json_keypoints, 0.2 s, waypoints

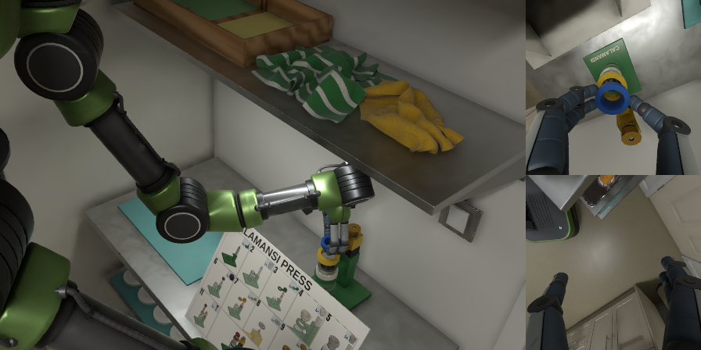R 601 -220 114, 0 0 -100, 100 0 0, 126, tips 0 -75 146, 12 74 147, -12 74 147. L 590 323 212, 0 1 -100, -9 100 1, 40, tips 0 29 145, 12 -29 146, -12 -29 146. Base. Camera 330 -596 1088, 8 80 -59, 100 -7 4
{"right": {"points": [600.9, -220.3, 233.5, 527.6, -220.4, 113.7, 673.7, -220.4, 113.3], "thumb": [0.0, -74.8, 145.6], "index": [11.5, 73.6, 146.7], "middle": [-11.5, 73.6, 146.7]}, "left": {"points": [590.2, 322.0, 331.9, 587.6, 352.7, 212.0, 593.1, 292.6, 211.7], "thumb": [0.0, 28.9, 145.1], "index": [11.5, -28.5, 146.4], "middle": [-11.5, -28.7, 146.5]}, "base": [0.0, 0.0, 0.000]}

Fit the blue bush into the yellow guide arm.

{"right": {"points": [601.0, -220.4, 233.4, 527.7, -220.6, 113.5, 673.8, -220.6, 113.3]}, "left": {"points": [589.5, 320.2, 329.5, 587.6, 343.3, 209.6, 591.7, 297.6, 209.5], "thumb": [0.0, 16.3, 142.0], "index": [11.5, -18.3, 144.2], "middle": [-11.5, -18.4, 144.3]}, "base": [-0.1, 0.1, 0.000]}
